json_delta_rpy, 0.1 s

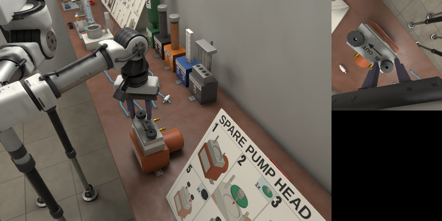R 543 -188 145, -1 1 -100, -98 20 1, 38. Base. Camera 601 -773 662, 2 75 -66, 100 -7 -5

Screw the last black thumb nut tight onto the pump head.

{"arm": {"position": {"x": -0.6, "y": 0.0, "z": -0.1}, "rotation": {"roll": 0.1, "pitch": 0.0, "yaw": 12.5}}}
